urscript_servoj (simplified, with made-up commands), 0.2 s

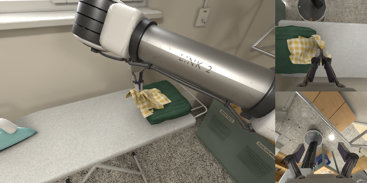R joints 154 0 88 0 -66 0, 563 -246 1330, 0 0 -100, 0 -100 0, 96. L joints 155 78 87 -63 -81 38, 362 610 1048, -26 -24 -93, -70 71 1, 3. Torso joints 810. Camera -124 451 1461, 72 24 -64, 35 -94 4
right: servoj([2.6907, 0.0028, 1.5305, -0.0020, -1.1591, -0.0007])
right: rq_move(0)
left: servoj([2.6993, 1.3612, 1.5235, -1.1076, -1.4222, 0.6649])
left: rq_move(248)
set_torso([0.810])

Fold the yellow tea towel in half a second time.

right: servoj([2.6925, 0.0005, 1.5322, -0.0004, -1.1589, 0.0000])
left: servoj([2.6817, 1.4035, 1.4219, -1.1341, -1.4610, 0.5596])
left: rq_move(255)
